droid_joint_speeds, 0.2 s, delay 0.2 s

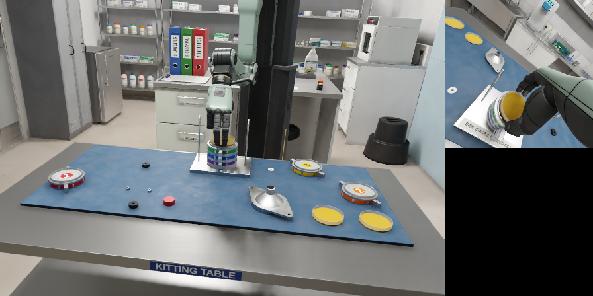R joints -19 -9 122 7 -77 -10, 466 175 124, 0 0 -100, 87 49 0, 75, tips 20 8 148, 30 102 150, 8 102 150, -14 50 71. Torso joints 798. Base. Camera 1317 778 510, -75 -53 -38, -59 81 4

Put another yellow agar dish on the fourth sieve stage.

[0.00, 0.00, 0.01, 0.00, -0.01, 0.00, 0.36, 0.002, -0.030, 0.000, -0.002, 0.015, 0.000, 0.000, 0.014, 0.005, 0.000, 0.000, 0.000, 0.000, 0.000, 0.000, 0.00]
